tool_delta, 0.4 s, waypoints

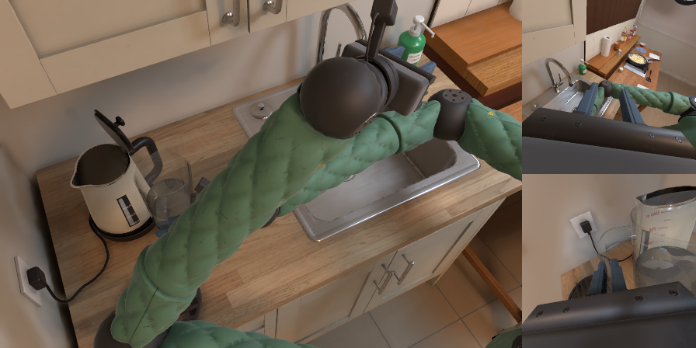R -209 843 446, -94 34 -7, -6 3 100, 9. L 212 443 501, 61 37 70, 75 0 -66, 40. Camera 1930, -1 82 57, 100 1 0

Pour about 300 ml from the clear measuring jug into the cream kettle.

R558443524514500518491 L501500501
